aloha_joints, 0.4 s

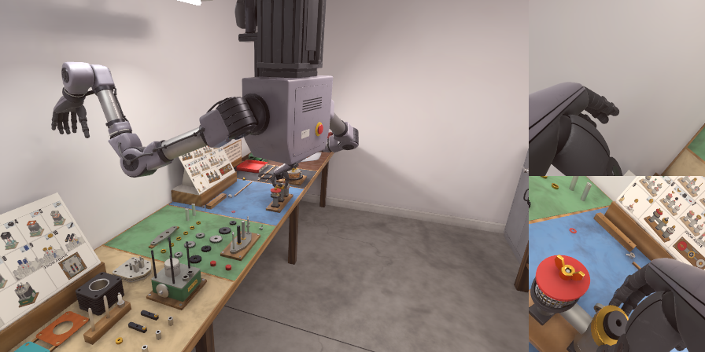R joints -23 55 98 71 -38 -29, 365 -499 928, -1 0 -100, 91 42 -1, 41, tips 14 18 125, 23 74 126, 5 73 126, -11 41 59, -27 38 54. L joints 56 27 95 28 -114 3, 593 424 1370, 0 0 -100, -100 0 0, 96, tips 15 12 123, 26 -105 124, 5 -106 125, -16 -106 122, -40 -102 103. Torso joints 789. Base. Camera -589 918 1618, 56 -75 -35, -80 -60 0
[0.983, 0.464, 1.666, 0.482, -1.992, 0.048, 1.00, 0.015, 0.012, 0.123, 0.026, -0.105, 0.124, 0.005, -0.106, 0.125, -0.016, -0.106, 0.122, -0.040, -0.102, 0.103, -0.405, 0.963, 1.704, 1.237, -0.660, -0.509, 0.43, 0.014, 0.018, 0.125, 0.023, 0.074, 0.126, 0.005, 0.073, 0.126, -0.011, 0.041, 0.059, -0.027, 0.038, 0.054, 0.789, 0.000, 0.000, 0.000]

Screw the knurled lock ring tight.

[0.984, 0.463, 1.665, 0.480, -1.992, 0.046, 1.00, 0.015, 0.012, 0.123, 0.026, -0.105, 0.124, 0.005, -0.106, 0.125, -0.016, -0.106, 0.122, -0.040, -0.102, 0.103, -0.452, 0.744, 1.793, 0.320, -0.717, 0.610, 0.27, 0.016, 0.031, 0.123, 0.022, 0.066, 0.124, 0.005, 0.065, 0.124, -0.012, 0.042, 0.057, -0.027, 0.039, 0.052, 0.789, 0.000, 0.000, 0.000]
